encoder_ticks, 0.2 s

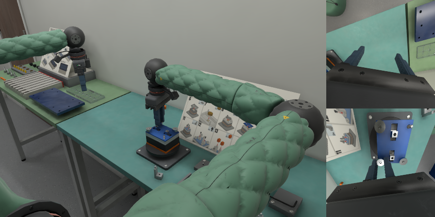R joints 87 21 -87 95 -93 92 166, 775 71 970, 0 0 -100, -100 5 0, 19. L joints 104 63 -98 98 96 -93 -10, 785 460 1064, 0 0 -100, 71 71 0, 88. Torso joints 638. Camera 6 -389 1487, 77 44 -46, 47 -88 -5
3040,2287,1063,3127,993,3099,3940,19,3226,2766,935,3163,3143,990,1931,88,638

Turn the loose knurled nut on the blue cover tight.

3041,2288,1063,3127,993,3100,3933,34,3226,2766,935,3163,3143,990,1931,88,638
